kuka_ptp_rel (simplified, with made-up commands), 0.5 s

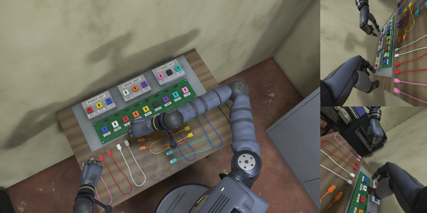R joints 74 57 -75 126 55 -49 11, 517 -111 167, 42 2 -91, 47 85 24, 13, tips 15 27 124, 16 67 126, 6 44 75, -10 40 66, -22 39 59. L joints 51 51 -49 112 75 -45 -38, 566 122 152, 53 -16 -83, -17 94 -29, 13, tips 15 -27 124, 15 -66 126, 6 -43 74, -10 -40 66, -22 -39 60. Torso joints 663. Base. Camera 230 141 1489, 19 -29 -94, -79 -61 3

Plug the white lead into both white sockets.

R: PTP_REL {A1 -5.44, A2 -7.71, A3 -4.35, A4 1.83, A5 -26.01, A6 -8.20, A7 2.62}
R: GRIP(13.3)
L: PTP_REL {A1 -1.25, A2 -4.51, A3 -2.58, A4 -5.26, A5 8.35, A6 4.07, A7 -29.39}
L: GRIP(13.1)
